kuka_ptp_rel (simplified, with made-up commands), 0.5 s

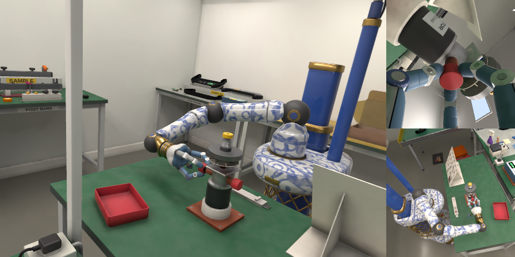R joints 72 98 73 73 -3 88 -119, 503 -77 878, -1 100 -1, -18 1 98, 23, tips 0 -19 146, 17 10 146, -17 10 146. Torso joints 479. Base. Camera 1114 425 1225, -71 -65 -27, -70 71 12

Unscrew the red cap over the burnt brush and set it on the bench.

PTP_REL {A1 -1.05, A2 0.02, A3 -0.02, A4 -7.60, A5 0.30, A6 6.59, A7 -0.32}
GRIP(7.8)
